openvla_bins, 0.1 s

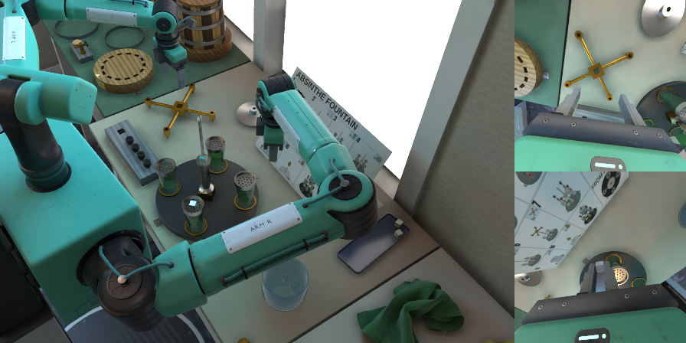R 42 -46 1347, -1 65 76, -8 76 -65, 15. L -249 -281 1559, -1 65 76, 62 60 -50, 74. Base. Camera 1174, 1 -65 -76

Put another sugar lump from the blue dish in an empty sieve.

112 121 135 128 130 130 30 128 128 128 128 128 128 171 128 128 128
